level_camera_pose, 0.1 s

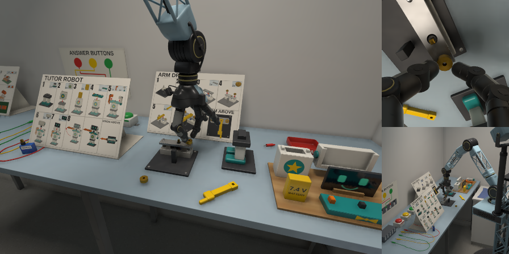R -5 273 552, 2 100 2, 69 -3 72, 17, tips 0 -21 176, 30 125 156, 0 19 178, -30 125 157. Base. Camera 369, 0 41 91, 100 0 0
R499568388502600502569497572017t500500500i500500500m500500500r500500500 B500500500

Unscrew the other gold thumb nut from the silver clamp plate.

R499568388504600501593496536017i500499500
